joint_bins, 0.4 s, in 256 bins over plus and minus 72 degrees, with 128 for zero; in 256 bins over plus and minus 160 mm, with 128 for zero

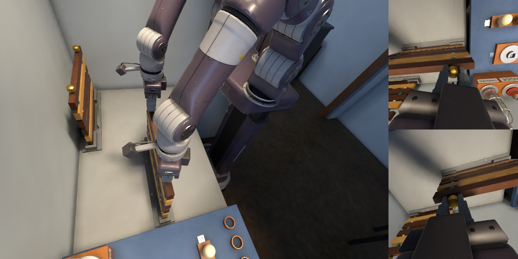R joints -37 43 6 94 -1 36 -138, 413 80 1053, 1 0 -100, 7 100 0, 24. L joints 24 24 32 92 0 33 138, 415 351 1053, 0 0 -100, 29 96 0, 24. Torso joints 857. Base. Camera 495 554 1522, -33 -55 -76, -93 31 19

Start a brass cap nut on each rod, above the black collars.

128 127 130 127 128 128 212 3 128 128 128 128 127 128 45 3 128 128 128 128
